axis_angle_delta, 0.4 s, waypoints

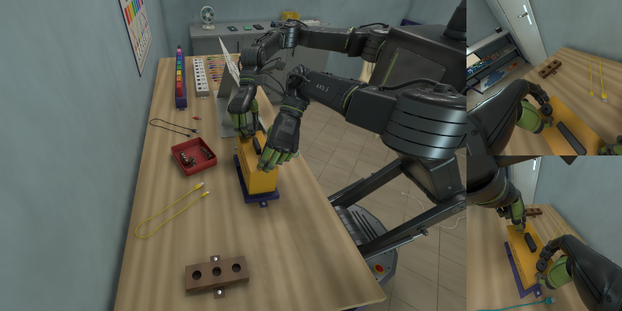R 512 -69 140, -21 24 -95, 75 66 0, 32, tips 14 23 125, 23 70 125, 7 70 125, -10 41 62, -22 39 57. L 509 68 140, 28 -11 -95, -34 -94 1, 32, tips 15 -23 125, 24 -71 125, 7 -70 125, -9 -40 66, -21 -39 59. Base. Camera 671 503 566, -13 -73 -67, -98 18 0

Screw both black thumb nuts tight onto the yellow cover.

right position: -0.1 0.0 0.0; rotation: -0.04 0.38 -0.93 0.1; gripper: 2.1; thumb: 0.1 0.7 0.0; index: 0.0 -0.4 0.1; middle: 0.0 -0.5 0.0; ring: 0.0 0.0 0.4; little: 0.1 0.0 0.3
left position: 0.0 0.0 0.0; rotation: 0.27 0.65 -0.71 0.3; gripper: 2.1; thumb: 0.0 -0.6 0.0; index: 0.0 0.5 0.0; middle: 0.0 0.5 0.0; ring: 0.0 0.0 0.0; little: 0.0 0.0 0.0
base: 0.0 0.0 0.0
